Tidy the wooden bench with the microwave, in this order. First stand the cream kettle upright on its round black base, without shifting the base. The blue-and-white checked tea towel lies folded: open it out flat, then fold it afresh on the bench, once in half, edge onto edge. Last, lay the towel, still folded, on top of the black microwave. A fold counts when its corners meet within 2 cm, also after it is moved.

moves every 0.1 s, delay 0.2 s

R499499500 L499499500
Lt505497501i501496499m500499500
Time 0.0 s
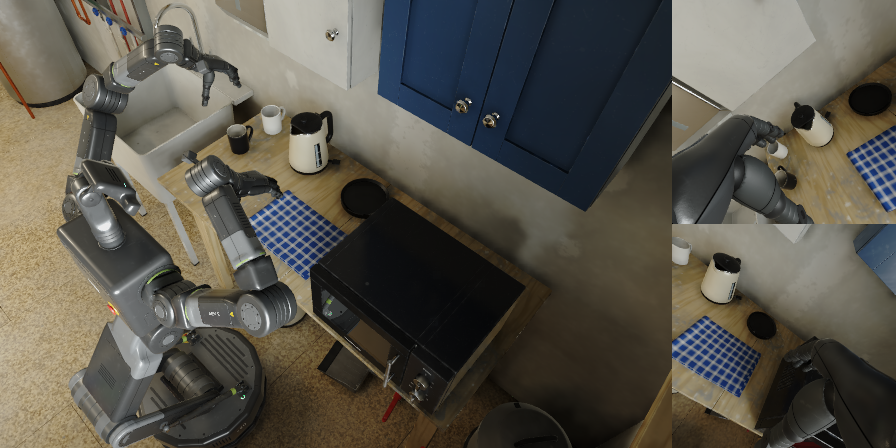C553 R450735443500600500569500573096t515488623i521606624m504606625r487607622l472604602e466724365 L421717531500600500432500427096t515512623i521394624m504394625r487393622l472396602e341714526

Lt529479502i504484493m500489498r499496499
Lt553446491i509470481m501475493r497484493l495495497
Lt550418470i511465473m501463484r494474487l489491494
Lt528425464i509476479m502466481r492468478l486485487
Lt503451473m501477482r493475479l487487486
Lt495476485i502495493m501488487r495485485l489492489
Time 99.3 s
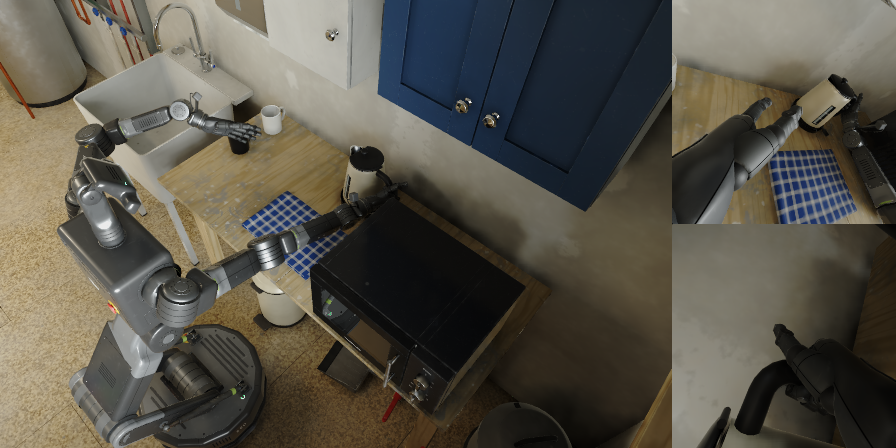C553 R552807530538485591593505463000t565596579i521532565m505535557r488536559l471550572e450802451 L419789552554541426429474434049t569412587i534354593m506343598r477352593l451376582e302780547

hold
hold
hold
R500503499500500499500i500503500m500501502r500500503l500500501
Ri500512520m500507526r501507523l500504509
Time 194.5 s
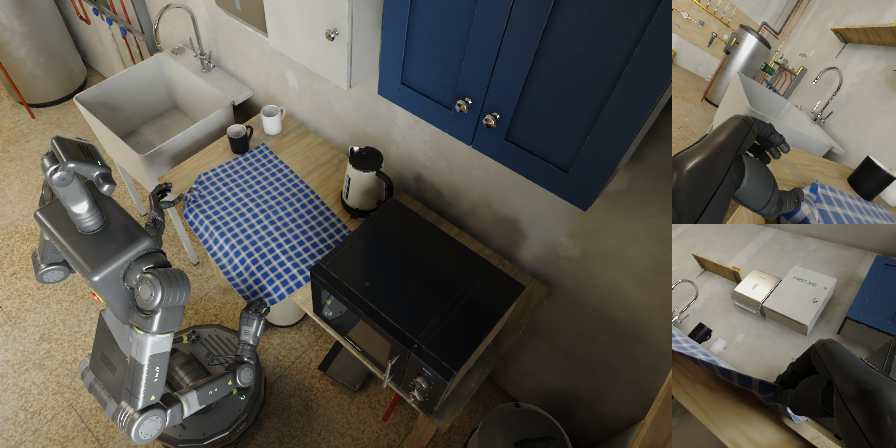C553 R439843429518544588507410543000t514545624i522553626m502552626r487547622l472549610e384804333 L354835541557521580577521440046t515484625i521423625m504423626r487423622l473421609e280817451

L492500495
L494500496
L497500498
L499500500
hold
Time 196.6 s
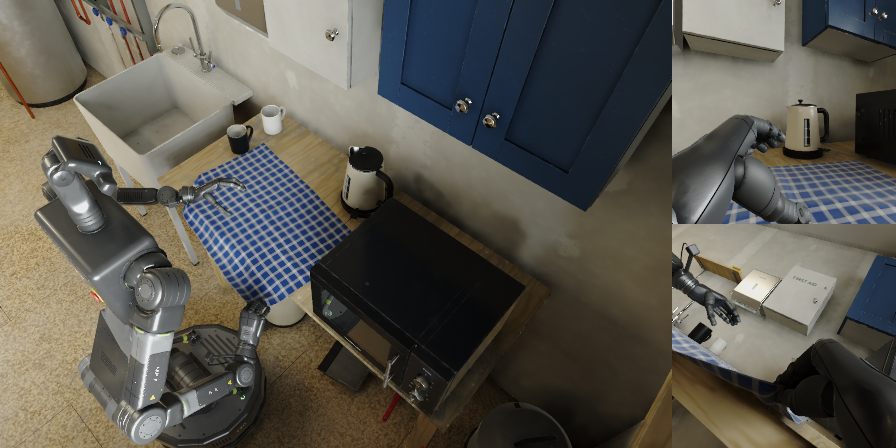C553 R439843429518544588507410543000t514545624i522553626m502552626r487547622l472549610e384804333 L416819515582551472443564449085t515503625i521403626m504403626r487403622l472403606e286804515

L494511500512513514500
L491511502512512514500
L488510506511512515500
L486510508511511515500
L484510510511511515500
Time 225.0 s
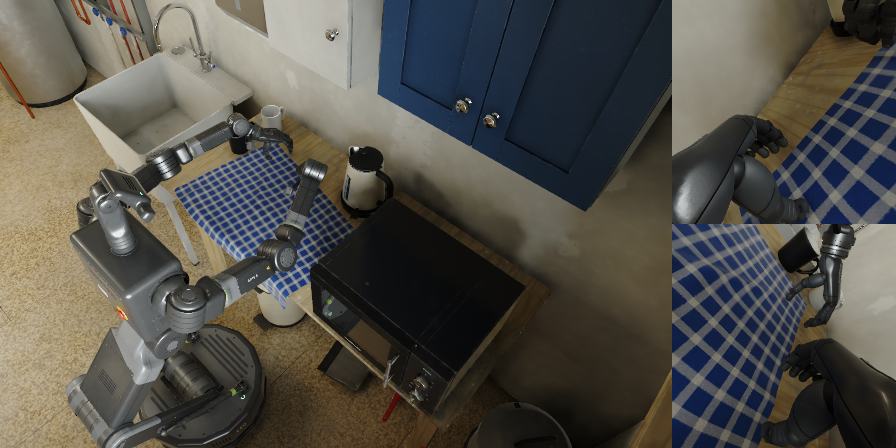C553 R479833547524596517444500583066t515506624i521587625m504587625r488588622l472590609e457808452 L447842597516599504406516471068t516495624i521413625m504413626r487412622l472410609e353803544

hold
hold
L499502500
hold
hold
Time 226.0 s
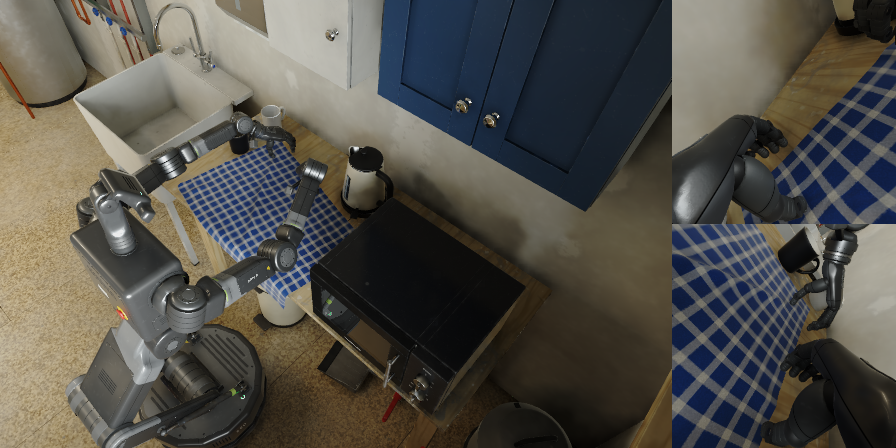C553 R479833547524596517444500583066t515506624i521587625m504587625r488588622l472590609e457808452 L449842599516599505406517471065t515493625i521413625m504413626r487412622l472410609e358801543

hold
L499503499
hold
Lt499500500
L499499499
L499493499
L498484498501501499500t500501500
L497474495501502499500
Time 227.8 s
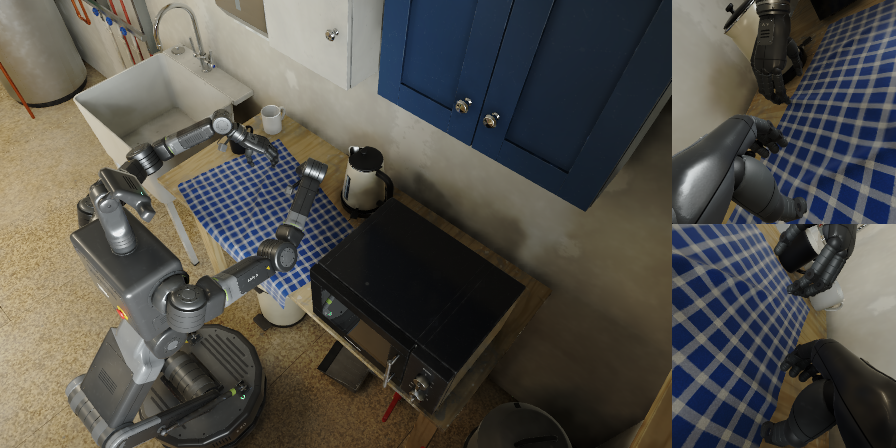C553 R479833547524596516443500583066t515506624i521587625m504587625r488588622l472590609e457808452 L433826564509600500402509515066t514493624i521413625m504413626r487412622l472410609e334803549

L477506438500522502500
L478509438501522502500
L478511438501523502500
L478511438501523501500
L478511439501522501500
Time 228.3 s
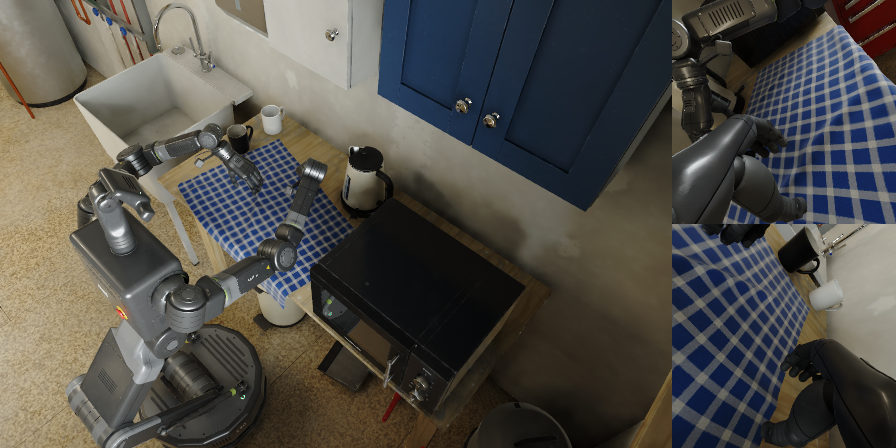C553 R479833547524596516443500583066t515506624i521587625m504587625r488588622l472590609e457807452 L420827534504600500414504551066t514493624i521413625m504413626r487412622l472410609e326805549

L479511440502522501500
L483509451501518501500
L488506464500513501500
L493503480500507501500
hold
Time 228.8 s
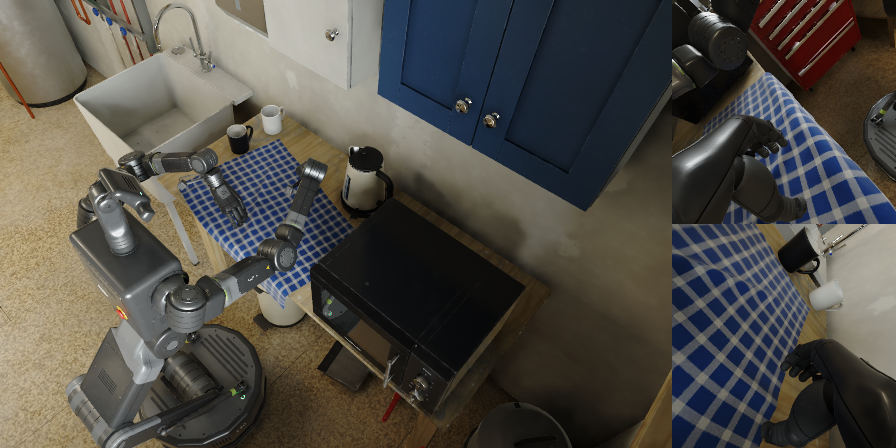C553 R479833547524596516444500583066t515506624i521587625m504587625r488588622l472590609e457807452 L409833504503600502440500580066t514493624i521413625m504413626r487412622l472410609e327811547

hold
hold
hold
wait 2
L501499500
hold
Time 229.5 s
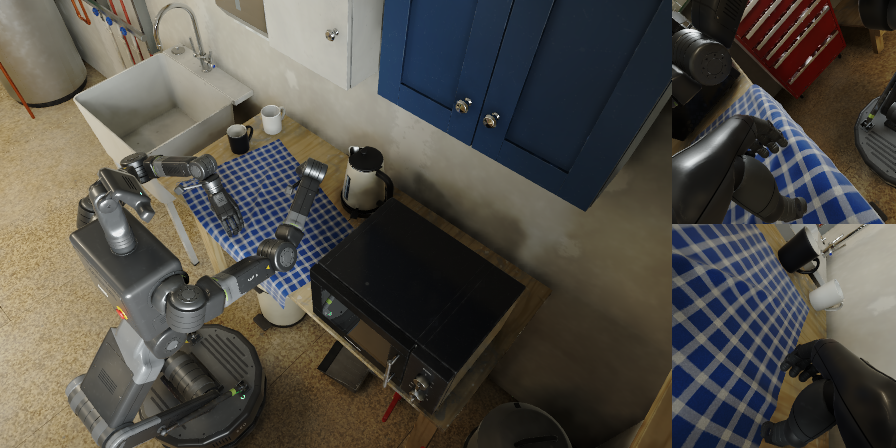C553 R479833547524596517443500583066t515506624i521587625m504587625r488588622l472590609e457807452 L408834501503600502443500582066t514493624i521413625m504413626r487412622l472410609e327811547

hold
hold
R500503501 L499503498e498499501
R501508503500500502500 L498508497499500500500
R501514506499499503500 L497514496498500501500
R502517507499499504500e497486508 L497517495498500501500
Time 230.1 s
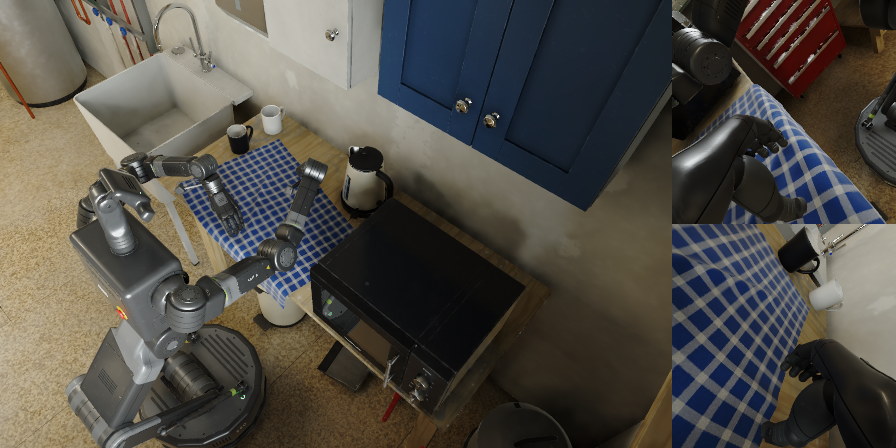C553 R479834547524596517444500583066t515506624i521587625m504587625r488588622l472590609e457807452 L408834501503600502443500582066t514493624i521413625m504413626r487412622l472410609e327811547

R501517506e499487506 L498517496499500501500
R502515503500501502500e499491504 L499515497499500501500
R501510500e499495502 L500510498
R500507499e500498500 L499507498
hold
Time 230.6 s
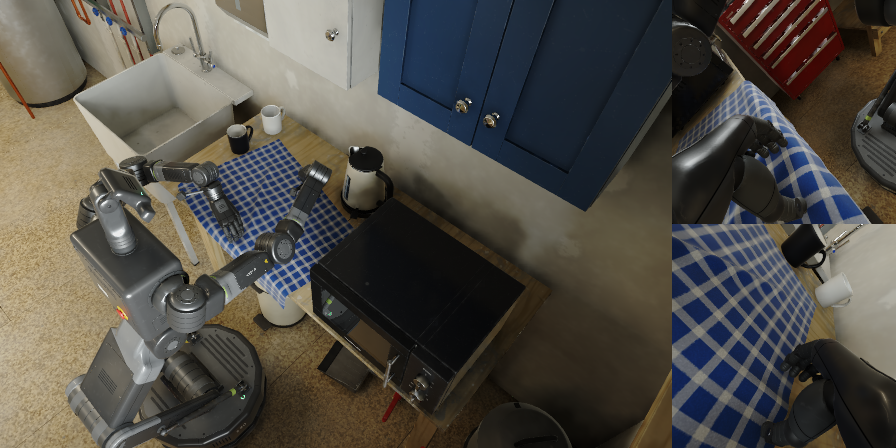C553 R480843551519597515443498582066t515506624i521587625m504587625r488588622l472590609e456802456 L407843500501600499443501582066t514493624i521413625m504413626r487412622l472410609e325815545

R500502498 Lt501500500
L500502500
Lt502500500
Rt501501500 Lt502500500
hold
Lt502500500
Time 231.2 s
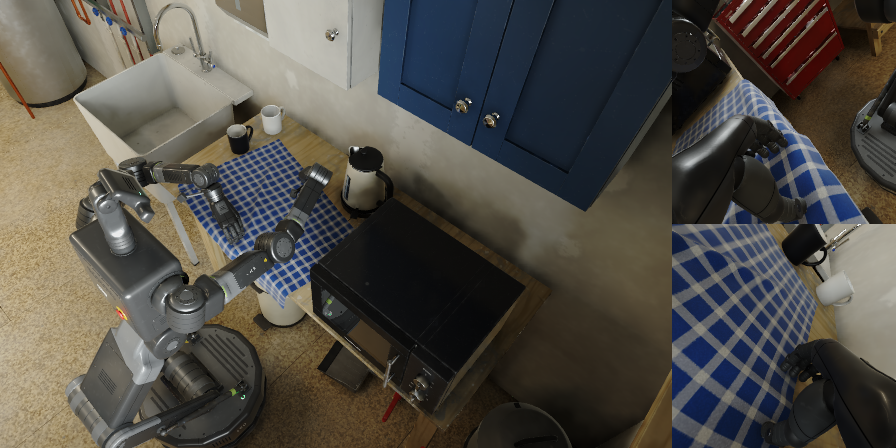C553 R480844551519597516443498582067t514506624i521587625m504587625r488588622l472590609e456802456 L407844500501600499443501582066t514494624i521413625m504413625r487412622l472410609e325815545

hold
hold
Rt502501501 L500502499501500501500t502500501
R500502499499500499500i500499500 L500502499502500502500
Lt503500500
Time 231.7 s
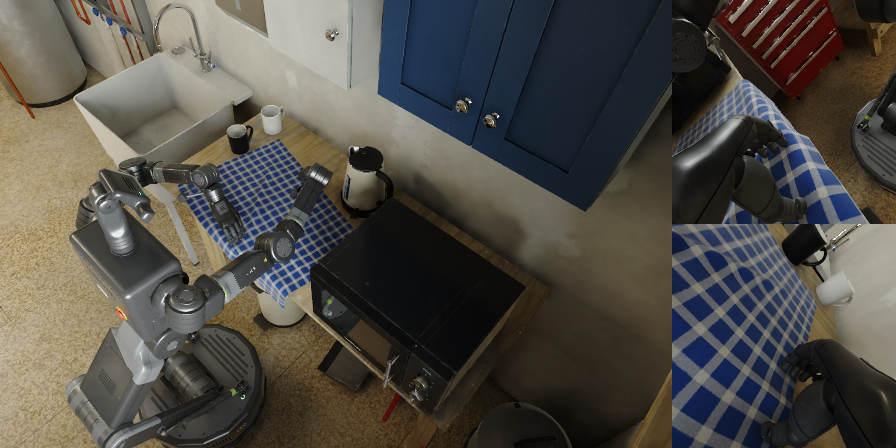C553 R480844551519597516443498582067t514506624i521588625m504587625r488588622l472590609e456802456 L407844500501600499443501582066t514494624i521413625m504413625r487412622l472410609e325815545

Lt502500500
Rt501499500i500499500r500498500l500498500
Rt500504500i500497500m500498500r500494500l500494500 Lt499500500
Rt500509500i500494500m500497500 Lt498500500
Rt500512499i500493500
R500502498500500501500t501509499m500497499r500497500l500498500 L499502500499499500500
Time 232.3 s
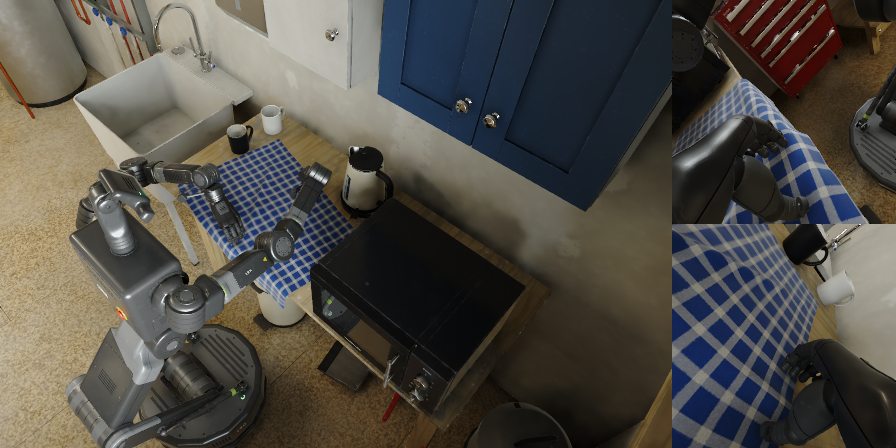C553 R480844551520597515443499582065t515507625i521587625m504587625r488584622l473585609e456801456 L407844500500600500443500582066t516494625i521413625m504413625r487412622l472410609e326815545

Ri500494500m500496500r500495500l500496500
Ri500494500m500495500r500494500l500494500 L499502499499500500500
R500502498500500500500t501501500r500494500l500495500 L500503499
Rm500497500l500496500
Rm500498500r500497500l500497500 L500503500500500500500
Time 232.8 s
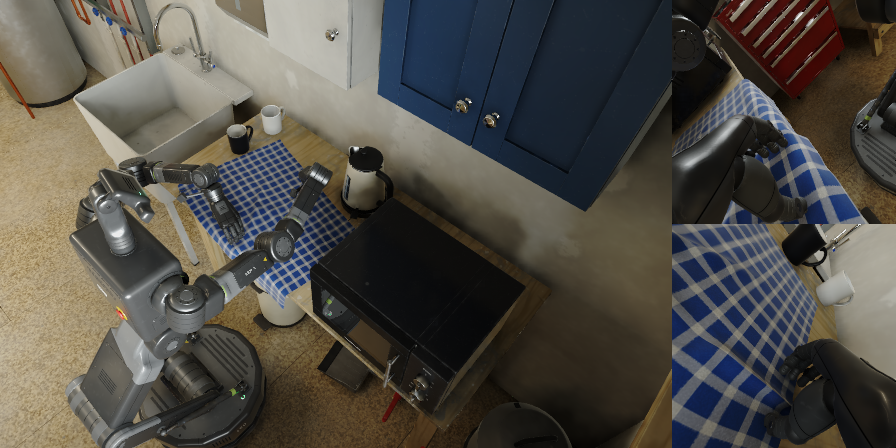C553 R480844551519597515443498582051t515516624i521581625m504581625r488578622l473580609e456801456 L407844500501600499443501582066t515494624i521413625m504412625r487412622l472410609e325815545

Rm500498500r500498500l500497500
Rt501508499i500493499m500496499r500498500 Lt500495500i500506500m500505500r500505500l500506500
Rt502521496i500486498m500493499
Rt503533491i500480496m500490498r500498500l500499500 Lr500505500l500505500
Rt503531490i500481496m500489498r500496500l500496500 Lt500495500i500505500m500505500r500505500l500505500
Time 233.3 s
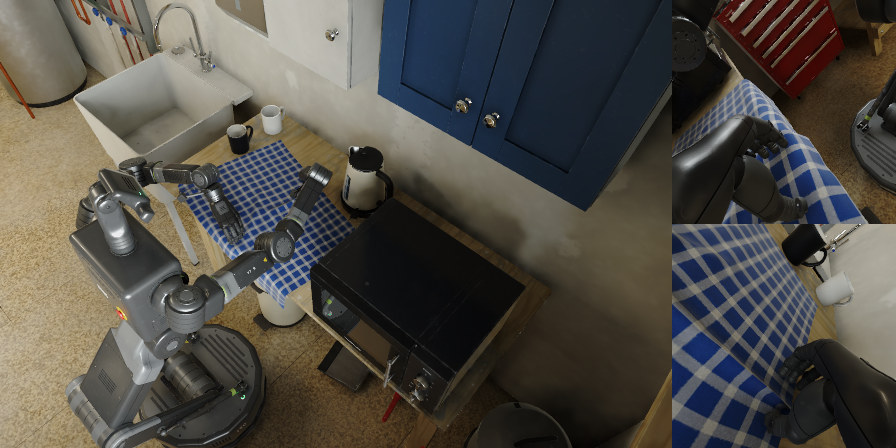C553 R480844551519597516443498582042t515519624i521576625m504576625r488573622l472574609e456802456 L407844500501600499443501582063t515493624i521415625m504414625r487415622l472414609e325815545

Rt502521492i500485496m500489498r500493500l500493500 Li500505500m500505500r500505500l500506500
Rt501511496i500489498m500491499r500492500l500492500 Lt500495500i500505500m500505500r500505500l500506500
Rt501508497i500489497m500492499r500492500l500492500 Lt500495500i500505500m500505500r500505500l500506500
Rt501509497i499488497m500494499r500493500l500493500 Lt500494500i500505500m500505500r500505500l500506500
Rt501510496i499487496m500494499r500494500l500494500 Li500505500m500505500r500505500l500506500
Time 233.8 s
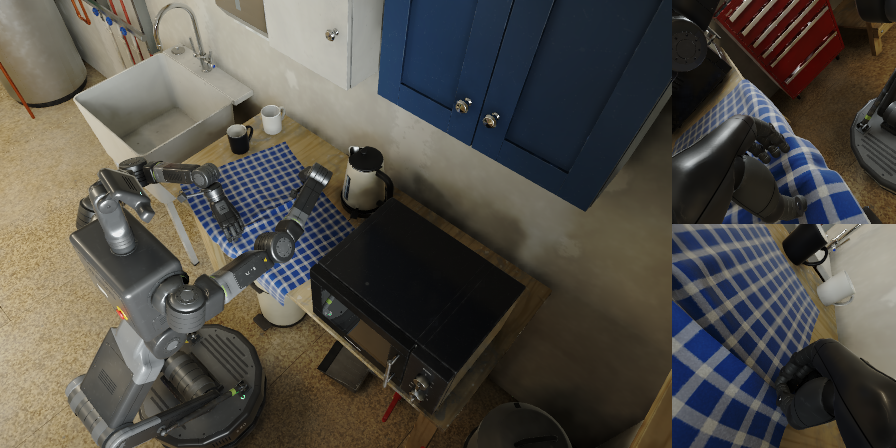C553 R480844551519597515443498582000t517550616i521558622m504560622r488565622l472567609e456802456 L407844500501600499443501582055t515492624i521423625m504421625r487422622l472422609e325815545

Rt501511495i499486496r500495500l500495500 Lt500494500i500505500m500505500r500506500l500505500
R501501498t502512494i500485495m500496500r500496500l500496500 Lt500494500i500505500m500505500r500506500l500505500
Rt502513494i499484494m501496500r500496500l500496500 Lt500493500i500505500m500505500r500506500l500505500
Rt499485508i500502502m500504504l501498500 Li500505500m500505500r500506500l500505500
Rt499489507i500499501m500501503r500494500l501495500 Lt500493500i500505500m500505500r500506500l500505500
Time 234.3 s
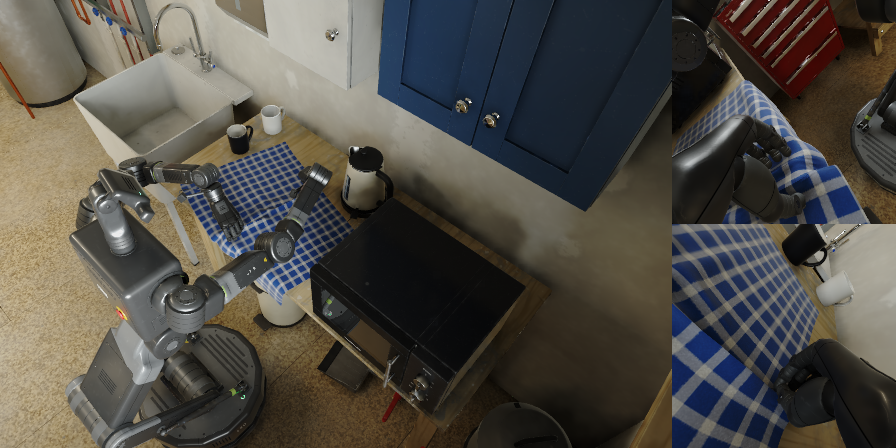C553 R480844551519597516443498582000t516551617i521557624m504553622r488556622l472558609e456802456 L407844500501600499443501582044t515488624i521430625m504429625r487432622l472432609e325815545

Rt499491506i501498501m500499502r500494499l500495500 Lt501493500i500505500m500505500r500506500l500505500
R500499499500500500500t500500502i501496500m500496500r500494499l500495500 L500499499500500500500t501493500i500505500m500505500r500506500l500505500
Rt500504501i500495500m500495500l500495500 Lt501493500i500505500m500505500r500506500l500505500
Rt500505500i500495500m500496500r500498500 Lt500493500i500506500m500505500r500506500l501505500
R500500498t500505499i500494499m500496500 Lt500494500i500506500m500505500r500506500l501505500
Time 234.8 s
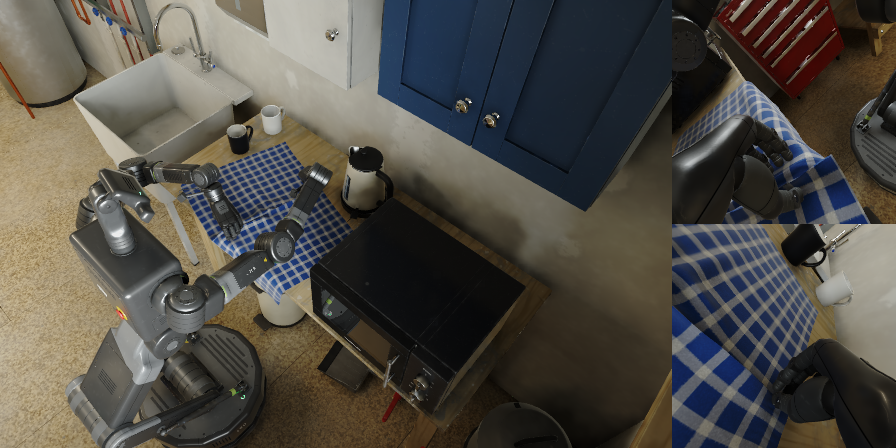C553 R480843551519597516443497582000t515541625i521555626m504552625r488548621l472552609e456802456 L407844500501600499443501582031t515482624i521436626m504435625r487440622l472439609e325815545

Rt500505499i500493498m500496500 L500500499t500493500i500506500m500505500r500506500l500505500
Rt501513495i499492497m500497498 Lt500493500i500506500m500505500r500506500l500505500
Rt503527488i498485494m501494496 Lt500493500i500506500m500505500r500506499l500505500
Rt505538479i498480490m501490494 L500500499t500493500i500507499m500505500l500505500
Rt506536480 Lt500493500i500507499m500505500
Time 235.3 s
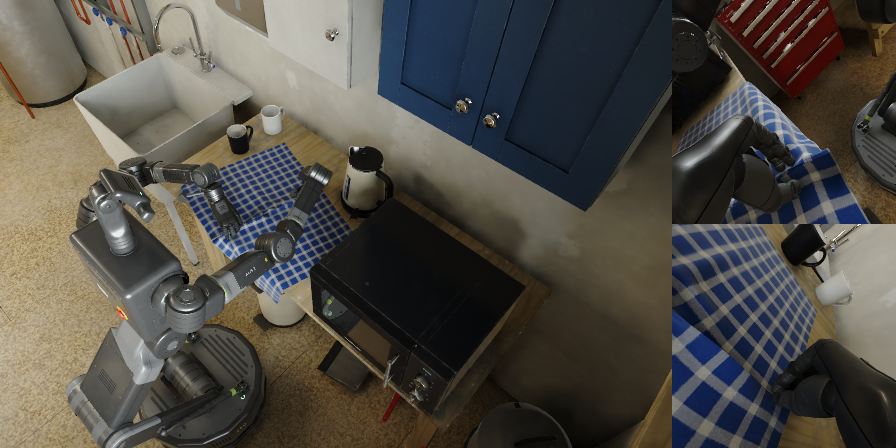C553 R480843551519597516443498582000t514545624i521551626m504550625r488547621l472549609e456802455 L407843500501600499443501582013t515472625i521445626m504444625r487450622l472447609e325815545

Lt500493500i500506499m500505500
Lt500493500i500505499m500505500r500501500
Lt500492500m500505500
Lm500504500
Lt502481493i498510496m500505497
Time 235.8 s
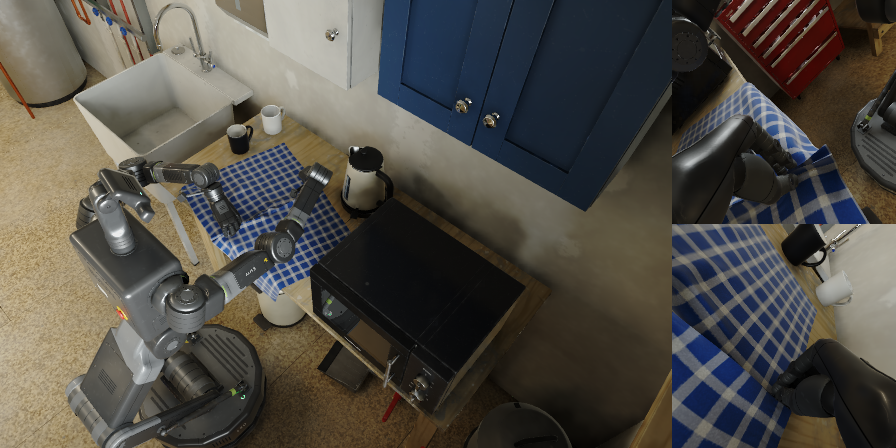C553 R480843551519597516443498582000t513548623i521552626m504550626r488547621l472549609e456802455 L407843500501600499443501582001t515466626i522450625m504450626r487453621l472451609e325815545

Lt504467485i497517492m501509494
Lt505458478i497522489m501512493
hold
hold
Lt505459479
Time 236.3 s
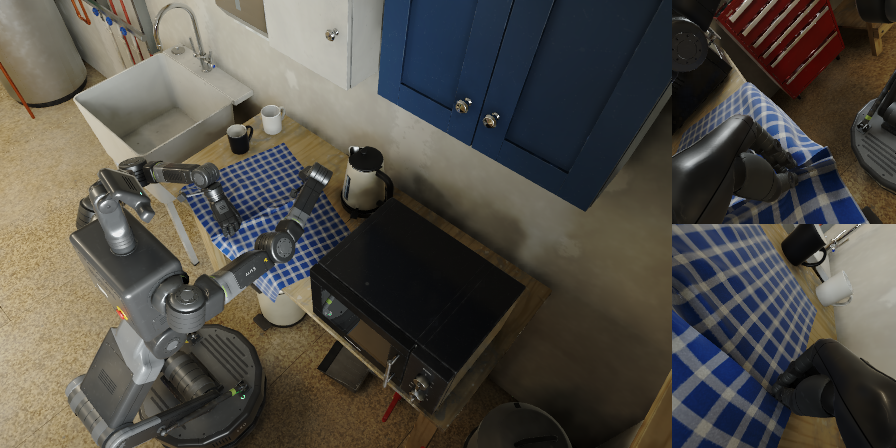C553 R480843551519597516443498582000t513548623i521552626m504550626r488547621l472549609e456802455 L407843500501600499443501582000t515465625i522451625m505451626r487453621l472451609e325815545

hold
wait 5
R500498499 L500498498
R500496499 L500496498
R500492498501500499500 L500492498
R498488498501500498500t506530484i499480491m501490495e507499494 L499489498
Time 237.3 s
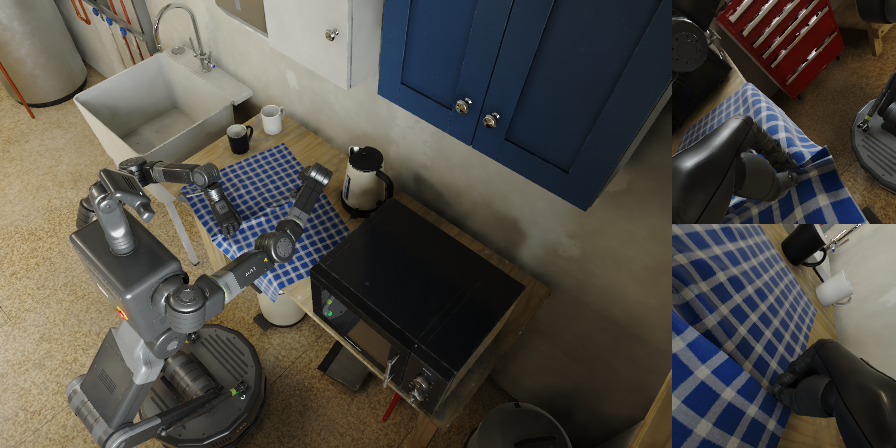C553 R480843551519597515443498582000t513548623i521552626m504550626r488547621l472549609e456802455 L407843500501600499443501582000t515464625i521450625m506451626r487453621l472451609e325815545

R497486496502500496500t506531483i498480490m501490494 L497487497
R495485495503500494500t507533482i499479490 L496486496
R493486494504500493500 L496486496501500501500
R493487494504500492500t503505497i499493497m500498498r500504500l500504500 L496486496
R494489495504500493500t503504498i500493498 L496488496
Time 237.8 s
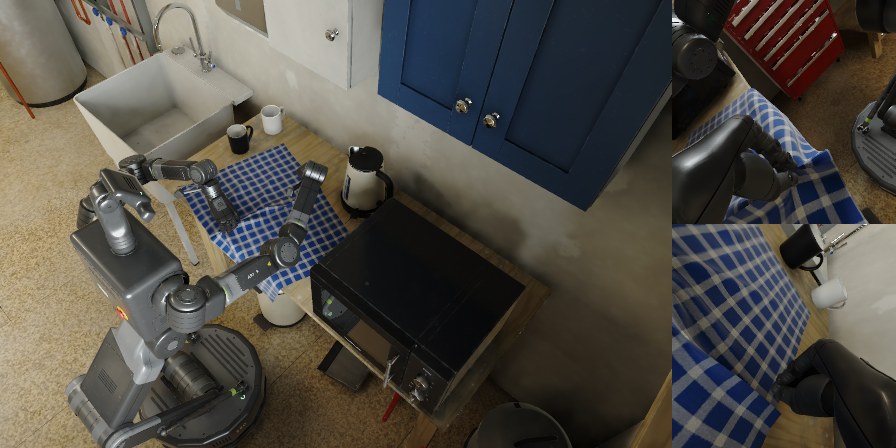C553 R479837550525595519443499582000t513549623i521552626m504550625r488547621l472549609e460804451 L406838499501600499443501582000t515464625i521450625m506451626r487453621l472451609e325813546

R496492496503500495500t503506497i499492497m501497498 L497491497
Rt502511495i499491497m501496499
R499498498t501506497i499494498m500498500
Rt501501499i500497499m500499500
Rt501498500i500499500m499500500
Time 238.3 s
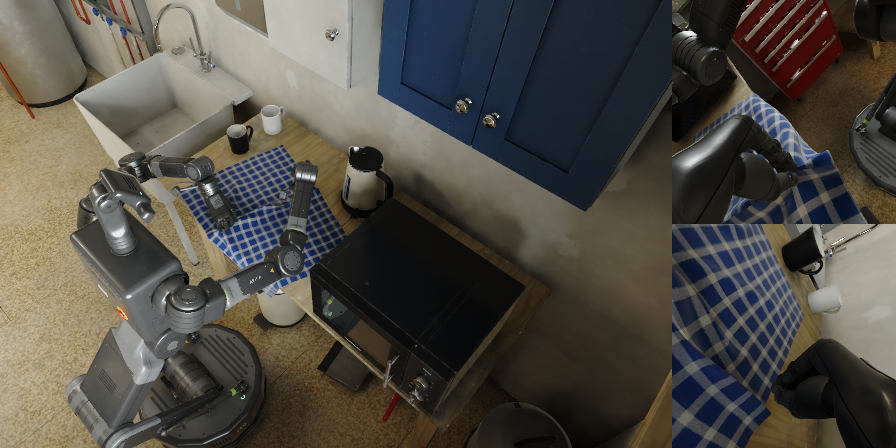C553 R477834549533591523443500582000t514546623i522552626m504551625r488551621l472552609e463808447 L404834498500600500443500582000t515464625i521450625m506451626r487453621l472451609e326811547

hold
Rt500501499i500499499
hold
R501498500t501502499i500498499m501500500
Rt501503499
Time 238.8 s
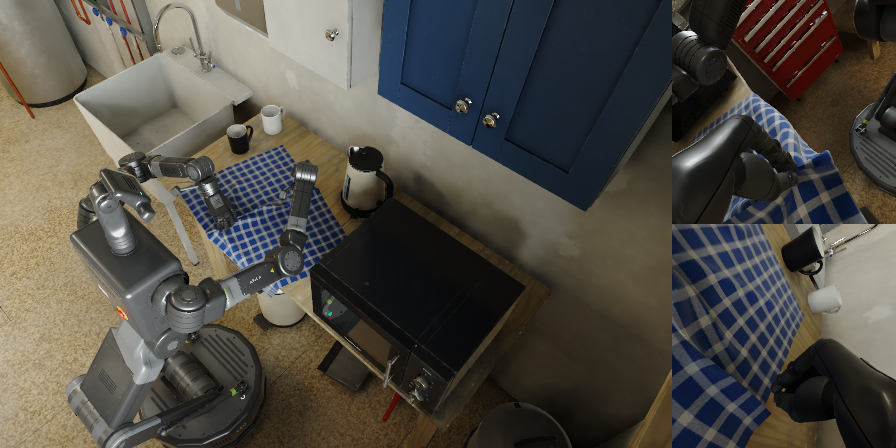C553 R477834549533591523443500582000t514543623i522552626m503550625r488551621l472553609e463808446 L404834498500600500443500582000t515464625i521450625m506451626r487453621l472451609e326811547

Rm501499499
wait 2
R500499498500500501500t500499500i500501500m500501500r500502500l500502500
R500499497499500502500t500489501i500509501m500509500r500509501l499507501
R501499496498500504500t500478501i501519501m499520501r500520501l499516501
R501498496498500505500t500476501i499518501m500522501r500516500l500518500
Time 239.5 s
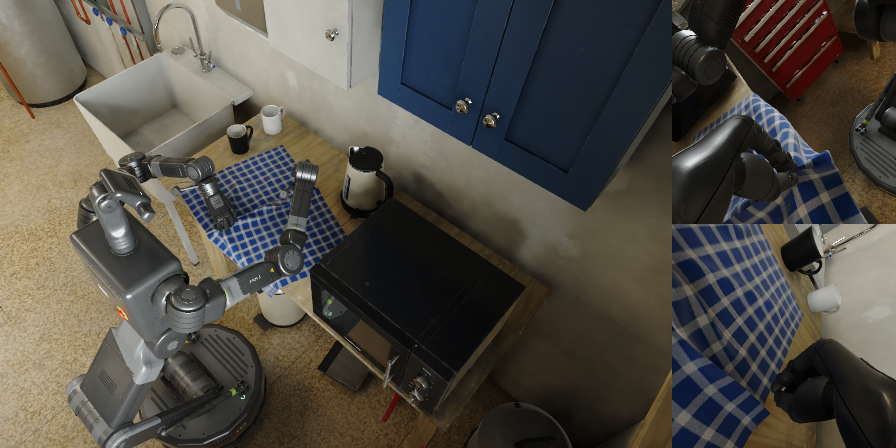C553 R477833549533592523443500582000t514544623i523552626m504551625r488551621l472553609e463808447 L404834498500600500443500582000t515464625i521450625m506451626r487453621l472451609e326811547

R501499496498500505500i499515499m500516500
R501498496498499505500r500508499l501508499
R501498495498499506500t501498500i499504499r500506500l501506499
R501498495497500506500
R501499495497500506500t501501500i499500500
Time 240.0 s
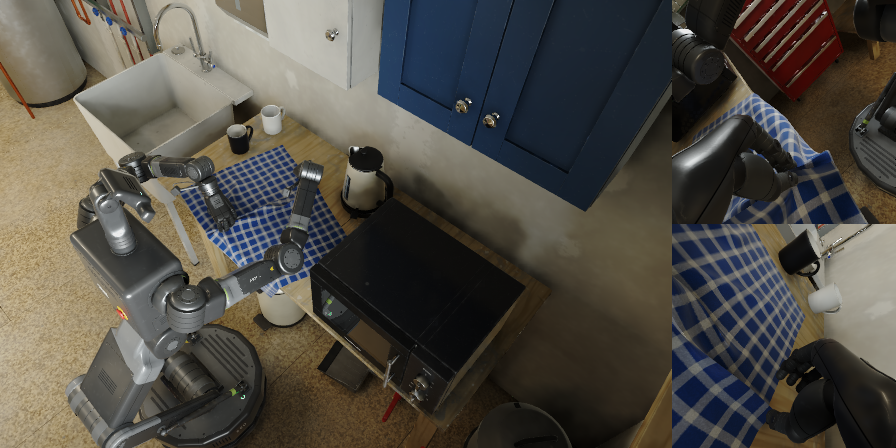C553 R478833547524595519443498582041t514519624i522574626m504575625r488572622l472574609e463805448 L404834498500600500443500582000t515464625i521450625m506451626r487453621l472451609e326811547

R501499496498500505500m500499500
R501499495498500505500
R501498495498500505500
R501499495497500506500
R501501496498500505500
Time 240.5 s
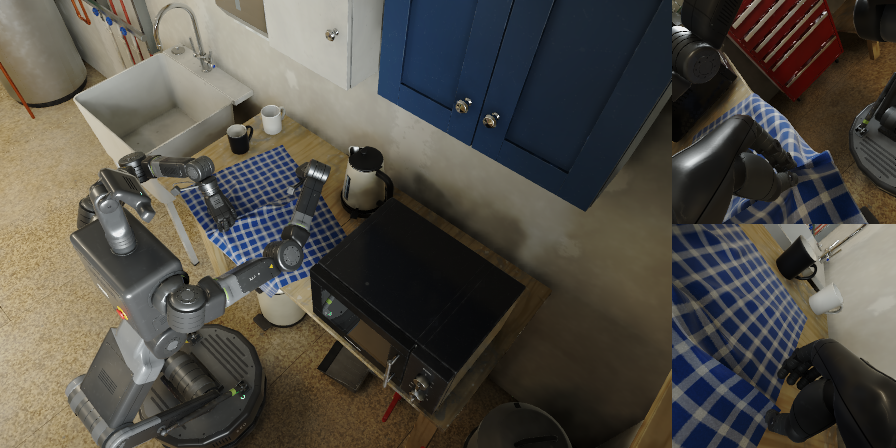C553 R478834546515598515443496582040t515519624i521575626m504574625r488575622l473577609e462803449 L404834498500600500443500582000t515464625i521450625m506451626r487453621l472451609e326811547

R501507497499500503500
R500512498499500502500
R500516498
R500515498
R500514498
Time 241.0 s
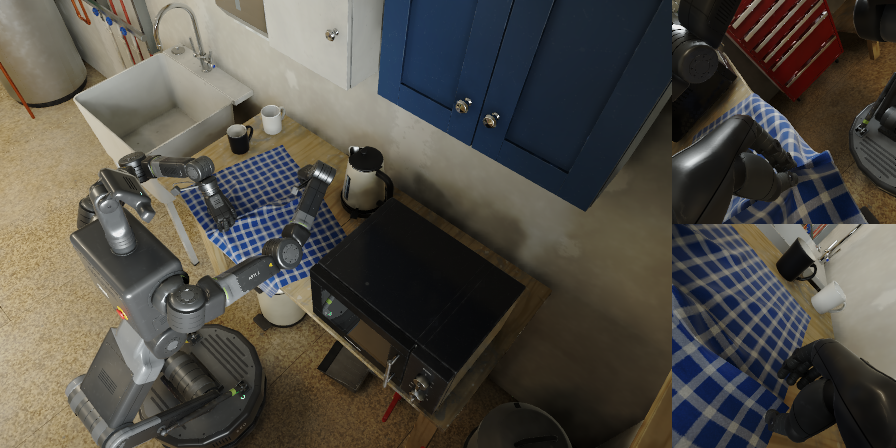C553 R478836544509599512443495582040t515519624i521575626m504574625r488575622l473577609e461803450 L404834498500600500443500582000t515464625i521450625m506451626r487453621l472451609e326811547

R500511499
R500508499
R500504499
R500502498
hold
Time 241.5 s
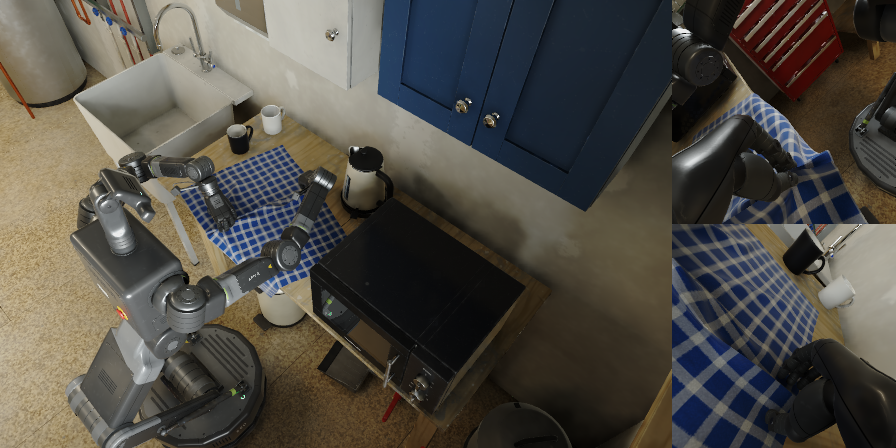C553 R478843544508599512443495582040t515519624i521575626m504574625r488575622l473577609e460805451 L404834498500600500443500582000t515464625i521450625m506451626r487453621l472451609e326811547

hold
R500502499499500499500
R500502499498500499500
hold
Rt500500501
